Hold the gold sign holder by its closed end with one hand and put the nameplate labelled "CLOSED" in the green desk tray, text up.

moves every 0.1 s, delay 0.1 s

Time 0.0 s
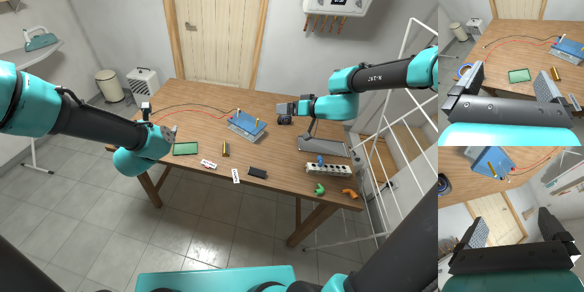C547 R562610398443552564418467454094 L447608370503534594596524488094

hold
R498502499500498498500 L502501503499501500500
R495505498501495496500 L506503508498503500500
R489511496501490492500 L514506516495505499500
R483517494502484487496 L522510524492509498493
R479521492503479483500 L527512530490512498500
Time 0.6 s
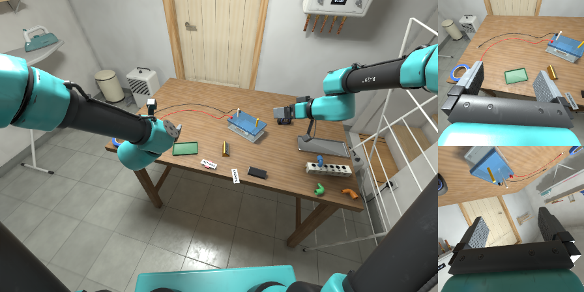C547 R558614397441556558421475444093 L451610375509539592596522481094

R477523491504475480496 L531514533488514499486
R479523492504474480500 L533514532487515499500
R480523492505474480495 L533514531487516499482
R482521493505474481500 L531514528487517499500
R482520494505473481495 L531514527486518499492
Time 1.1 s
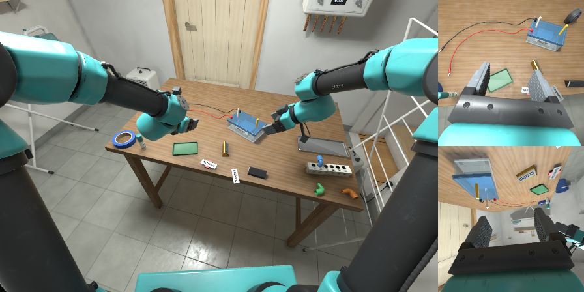C547 R547626392443574536453506412081 L468617392533558575587513452073

R483519496506473482500 L529514524486518500500
R484517497506473482496 L527513521487518500493
R485517498506473482500 L524513519487519500500
R485516500506472483495 L521513517486520501493
R484515502506472483500 L517513514486520501500
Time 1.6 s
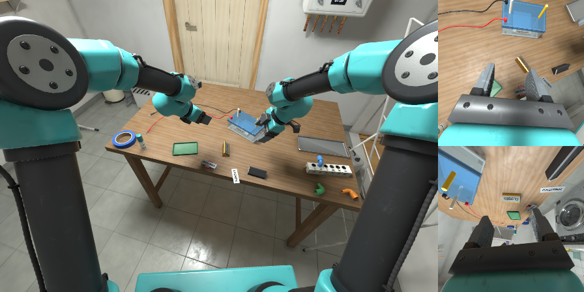C547 R538636390457589518509523403068 L483625404554573542564496424053

R483513503507473483496 L513513510486520501492
R482513504507472484500 L509513508486520501500
R482512505507472484495 L506513506486520502493
R480512506507472484500 L501514503486519502500
R478512507507472485500 L498514501485519502496
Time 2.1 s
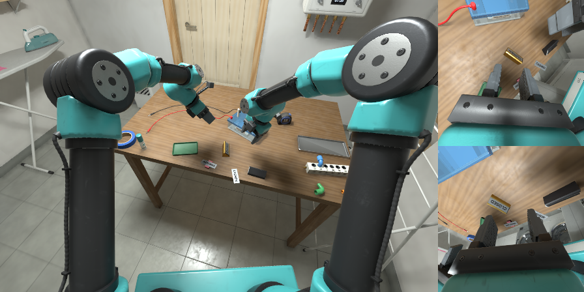C547 R528643392479597512564523427058 L489632409559581499532475409036

R476512507507472486500 L494514500485519502500
R474513507508471486500 L491514499485519502500
R473516506507473487500 L487516497485519502500
R472519505507475489497 L485519496484518503500
R474522502506478491497 L486522496486515502500
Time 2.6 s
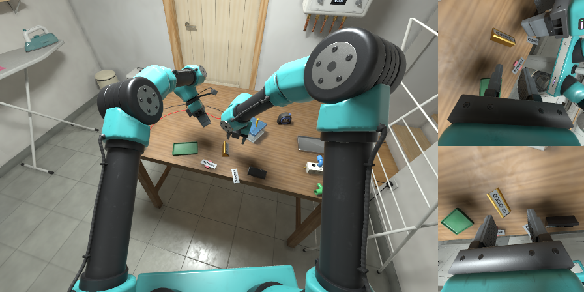C547 R514651396497598518596508473056 L484640408548577457501450413032

R479523500504483494500 L489525496490511501500
R487520499502490497500 L492522497494507501500
R494516498501495499500 L496516498497503501500
R498509499 L499509499
R499504500
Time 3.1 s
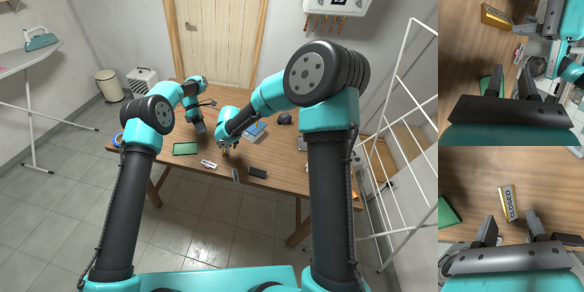C547 R506661396500597523600501496055 L479651407538570440491439422032

hold
hold
R500501500
R499508500
R498516501499499500500
R497523501
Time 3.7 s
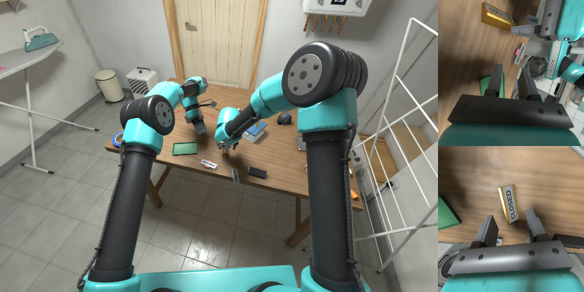C547 R506663396500597523600501496055 L479651407538570440491439422032

R497525501500500501494
R499519501
R500511500
R500505500500499500500
hold
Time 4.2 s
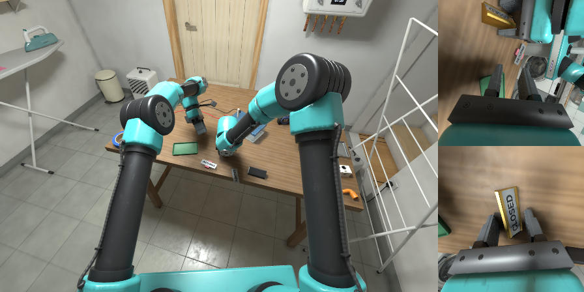C547 R505673396499597522600502497049 L479651407538570440491439422032

hold
R500500500500500500479
hold
R500501500
hold
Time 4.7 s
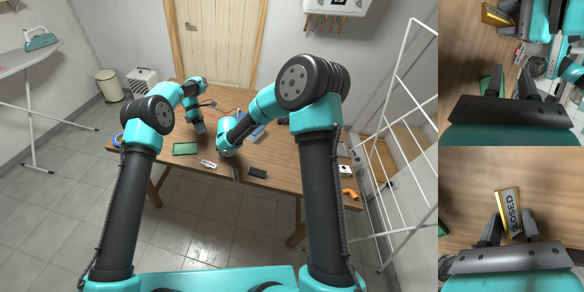C547 R505674396499598522600502497037 L479651407538570440491439422032

hold
hold
R501501499500496500492
R503501499500490500500
R504501499499487500500
R504500499499484500500
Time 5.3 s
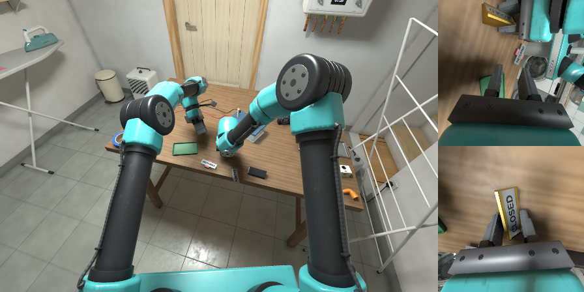C547 R506674396497598522600502504034 L479651407538570440491439422032

R504500499499482499500
R505500498498480499500
R505499498497478499500
R505498498497477499500
R505498499497476498500
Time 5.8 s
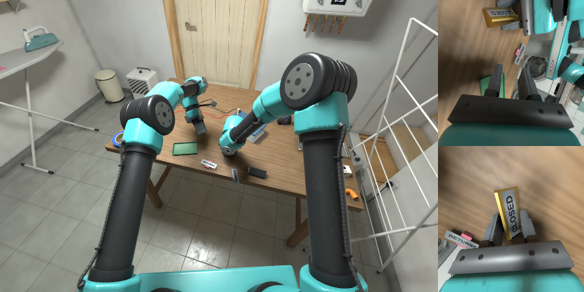C547 R508674395491598517592502539034 L479651407538570440491439422032

R505497499497475497500
R505497500497475496500
R505497500496475496500
R504497500496475496500
R504497500497476495500
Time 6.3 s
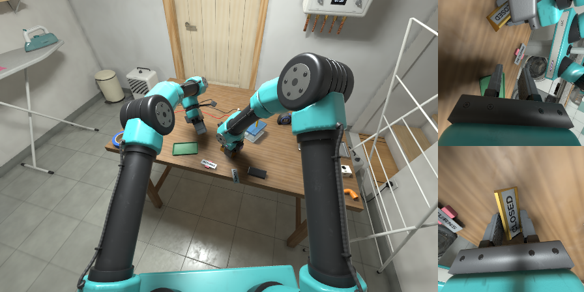C547 R511673395491599506565502576034 L479651407538570440491439422032

R503496500497478493500
R502496500497479493500
R502496500497481492500
R501496500497484491500
R500495500498486491500
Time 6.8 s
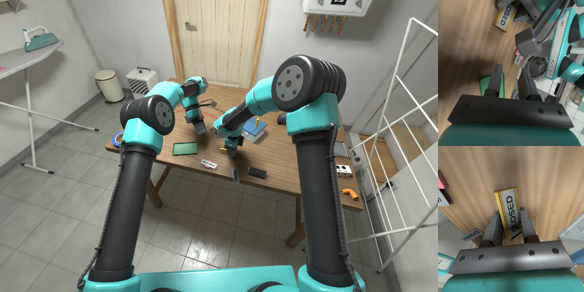C547 R513671395502600498528502596034 L479651407538570440491439422032

R500495500499489491500
R498495500499494489500
R497495500498498488500
R497496500499500491500
R499498501500500496500
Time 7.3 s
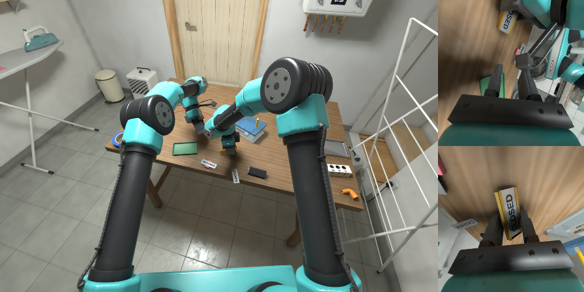C547 R512668395522597495512502599034 L479651407538570440491439422032

R501501500500500503500
R502503500501500508500
R503504500501500510500
R503504500501500511500
R502504499501500510500
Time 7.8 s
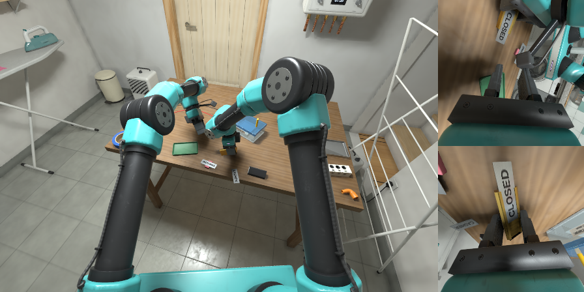C547 R512669395516599496512502599034 L479651407538570440491439422032

R502504499501500509500 L501501499
R502503500501500509500 L506504499
R502503500501500508500 L512508499
R501503500502500509500 L522515497
R502504500502500511500 L530521496499500500500
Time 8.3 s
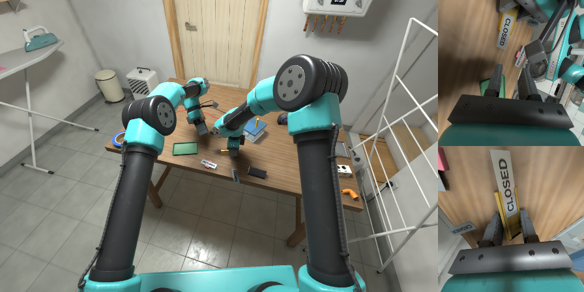C547 R513671395498600498512502599034 L482653407538571440491439421032

R502505500501500511500 L532521496
R501504500501500510500 L530519497
R501503500501500507500 L522514498
R501502500500500504500 L513510499
R500500500500500502500 L505503499
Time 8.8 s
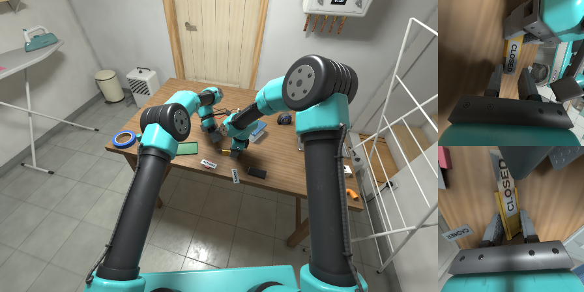C547 R514674394480598501512501599034 L497663404538570440491438422032

L502501500
hold
hold
hold
L502503496
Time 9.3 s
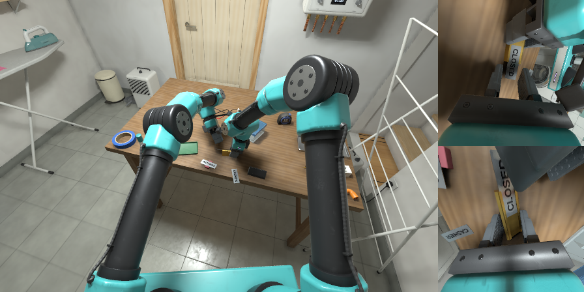C547 R514674395478598501512501599034 L499664404538570440491438422032

L504507491500501500500
L504509489
L502510489
L501508492
L500505495500501499500
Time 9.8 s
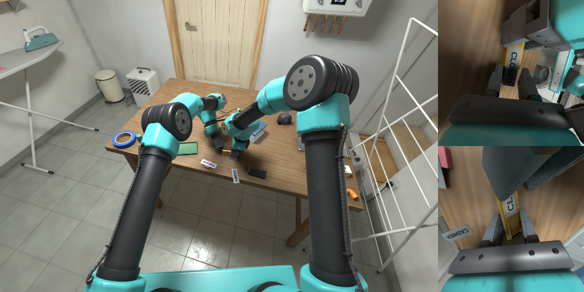C547 R514674395478598501512501599034 L500668399538570439490438422032

L499503497
L499503498500500500500
hold
hold
L500500499500500500490
hold
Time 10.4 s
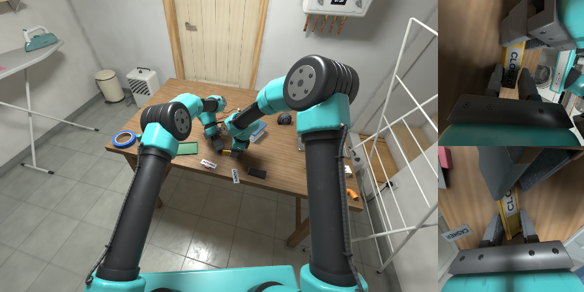C547 R514674395478598501512501599034 L500670398538570439489438422032

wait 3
L500500500500500500496
hold
hold
L496500501
L491500501
L484500502
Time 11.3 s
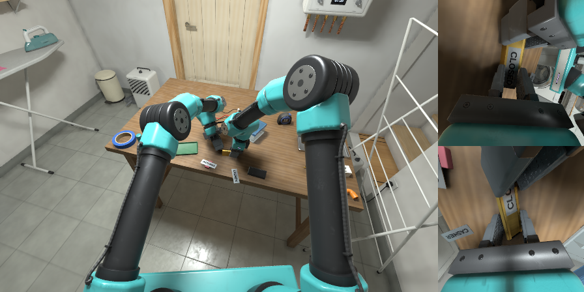C547 R514674395478598501512501599034 L499670398538570439489438422024

L479499503
L476495503503499500500
L475490503507498500500
L471485504514496500500
L468484504520494500500
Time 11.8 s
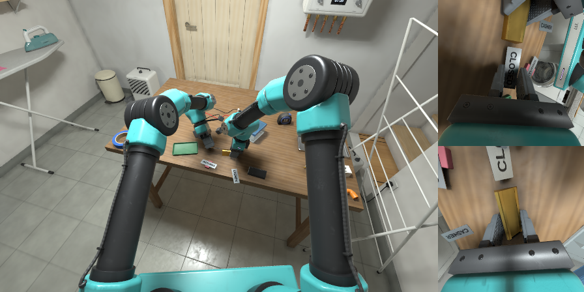C547 R514674394478598501512501599034 L486667400540574446491444417024

R499501500499504500500 L460485503523493500500
R498501500499508499500 L455490502522493500500
R497500499499515498500 L452496502520494500500
R496500499499522497500 L454501502519495500500
R495499500499525497500 L463505502517495500500
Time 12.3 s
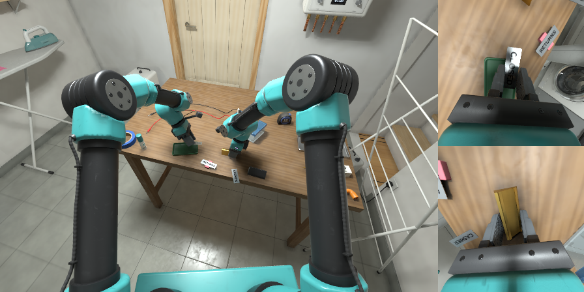C547 R513674394481598504529502596034 L463662402545588484502481402024

R495498500498526498500 L474507502513495500500
R496498501499526499504 L484507502509497501500
R495499501499525499500 L491506501505498501500
R495499501499525499500 L497504500502499500500
R494499501500526500500
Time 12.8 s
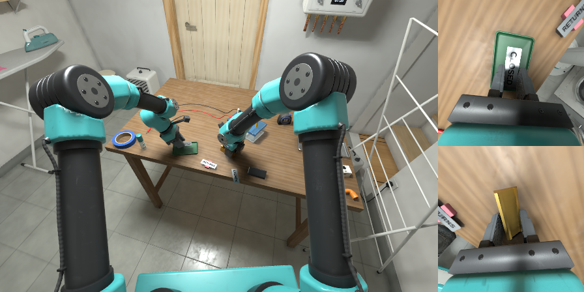C547 R511673395488599509570502572034 L453665402545589503508500400024

R494500501501526501500
R494500501501526501500
R494501501502525501500
R494501501503525501500
R494501502503525501500
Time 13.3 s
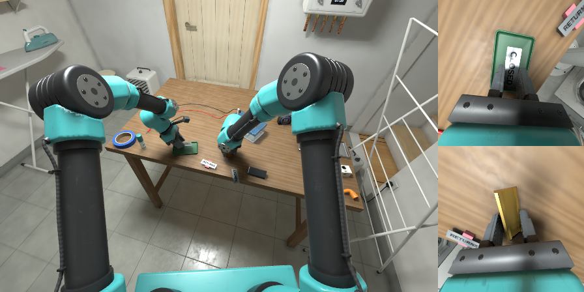C547 R507674395493598516595501531034 L453665402545589504508500400024

R495501502503523501500
R496501501502518501500
R497501501502511501500
R499502501501506501500
R500502500
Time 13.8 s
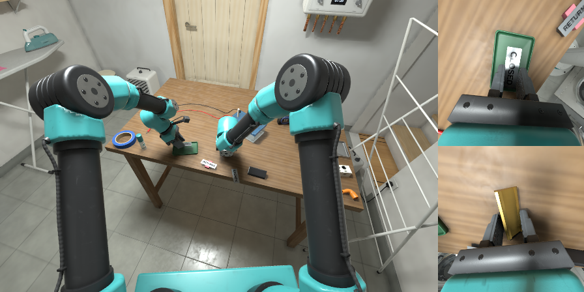C547 R505674396499598522600501499034 L453665402545589503508500400024

hold
hold
L501504500
L503509501
L503512501
L502511500
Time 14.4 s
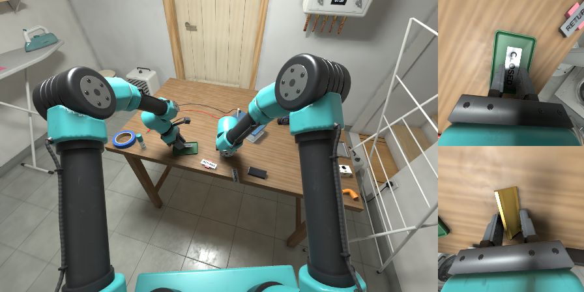C547 R505674396499598522600502498034 L453668403545589503508500400024

L501509500
R500503500500500500522 L500506500501500500510
L500503500
L500501500500500500500
hold
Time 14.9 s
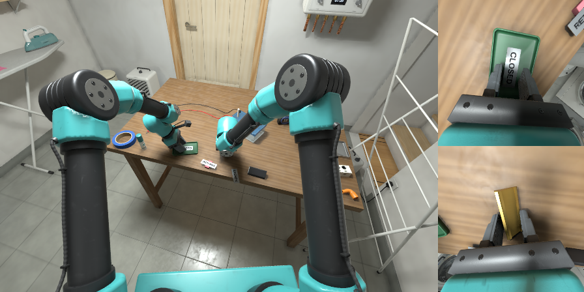C547 R505674396499598522600501498034 L454671403545589504508500400034

hold
hold
hold
R500500500
hold
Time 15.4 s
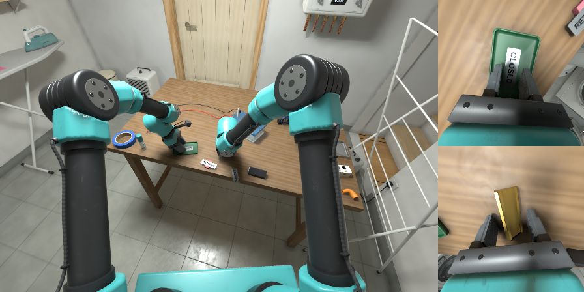C547 R505674396499598522600502498056 L454671403545589504508500400034

hold
R500493500 L500494500
R501485499 L500485499
R502473497 L499473497
R504463494500500500504 L497464494500500500512
R507459489 L495459489
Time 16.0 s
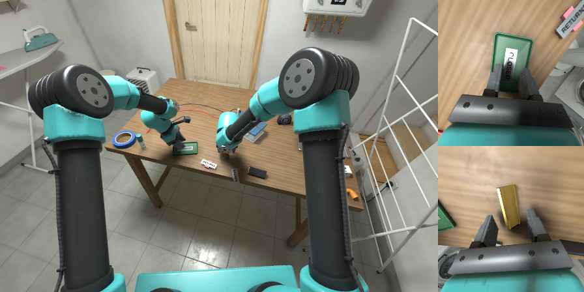C547 R506665395499597522600502498056 L453663402545589504508500400034

R510461485499500500509 L494461484500500500520
R514463480 L491463478
R517470476500500500504 L489470474499500500515
R518476474 L489476471
R517483475 L489483473
